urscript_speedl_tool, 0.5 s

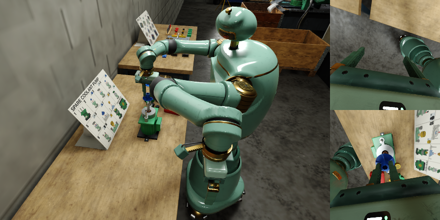R -81 580 857, 0 100 0, -99 0 16, 22. L 126 493 308, 0 100 0, 10 0 99, 110. Base. Camera 853, 1 63 78, 100 -2 0

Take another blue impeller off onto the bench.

speedl(in_tool([-0.174, 0.017, -0.039, 0.00, 0.00, 0.00]), a=5) # right
rq_move(254) # right
speedl(in_tool([0.000, -0.001, 0.000, 0.00, 0.00, 0.00]), a=5) # left
rq_move(0) # left
set_base([0.000, 0.000, 0.000])
